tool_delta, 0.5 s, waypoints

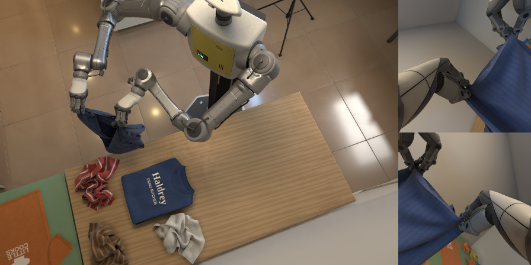R -540 1237 536, -20 71 -67, 13 -66 -74, 0, tips 17 40 135, 27 52 135, 6 53 136, -11 51 131. L -347 1238 478, -20 72 -67, 52 65 55, 0, tips 17 -39 134, 27 -54 136, 6 -57 137, -11 -51 131. Base. Camera 2459, 0 94 33, 100 0 0

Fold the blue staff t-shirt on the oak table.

R500499500t502523491i495488495m500495496r500500500 L501500500500500500500t503477491i495514494m499510496r500500500 B500505477
